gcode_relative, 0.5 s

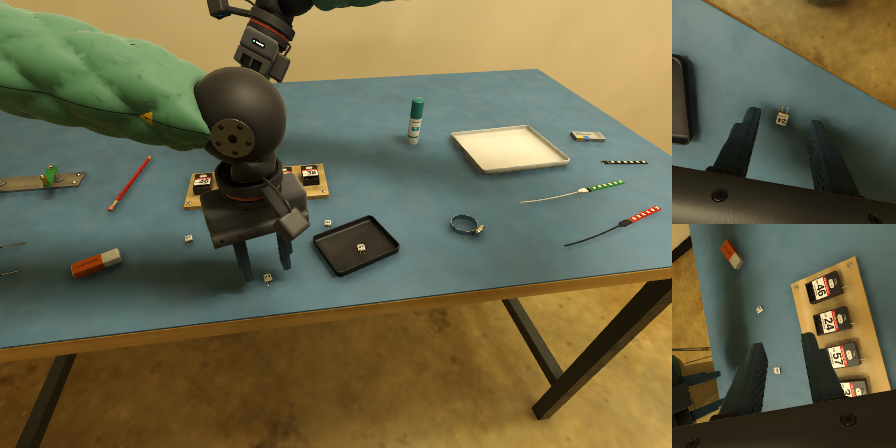R 701 0 146, -30 54 -79, 90 -11 -42, 30. L 476 -12 40, 0 0 -100, -16 99 0, 40. Camera 144 -21 406, 71 -18 -67, -25 -97 0

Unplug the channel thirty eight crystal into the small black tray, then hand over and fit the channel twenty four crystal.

T1 G91 G1 X9.7 Y8.1 Z2.6
T2 G91 G1 X-0.4 Y0.2 Z0.1
